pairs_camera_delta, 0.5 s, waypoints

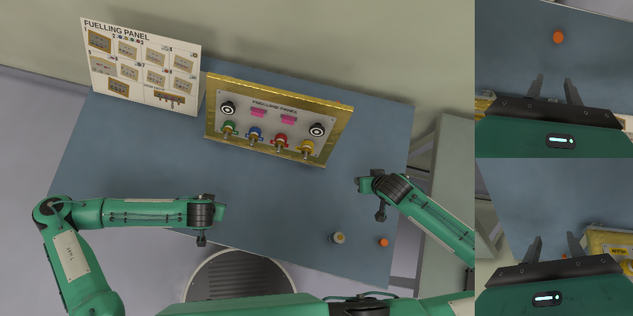R 420 72 1198, -2 -7 100, -100 8 -1, 51. L -87 152 1194, 6 2 100, -97 -25 6, 44. Base. Camera 1324, 0 -26 -97

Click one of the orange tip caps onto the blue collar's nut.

R: position x=+0 y=+0 z=+0 | L: position x=-10 y=+67 z=+49 rotation rx=-13.7 ry=-3.7 rz=+0.5 | base forward=+0 left=+0 turn_left=+0.0
